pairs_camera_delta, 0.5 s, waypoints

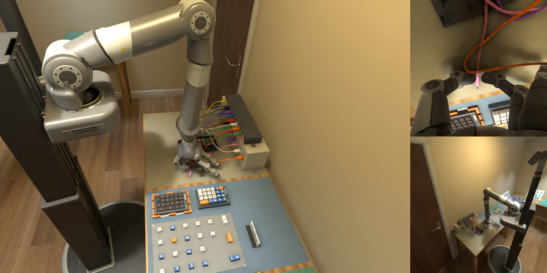R -67 155 1153, 0 74 68, 99 7 -8, 10, tips 0 -18 158, 30 125 157, 0 15 160, -30 125 156. Base. Camera 1716, 7 -73 -68

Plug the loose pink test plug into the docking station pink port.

position x=-1 y=+8 z=+10 rotation rx=+0.1 ry=+0.2 rz=-0.2 grip=-1 thumb thumb_x=+0 thumb_y=+0 thumb_z=+0 index index_x=+0 index_y=+0 index_z=+0 middle middle_x=+0 middle_y=+0 middle_z=+0 ring ring_x=+0 ring_y=+0 ring_z=+0
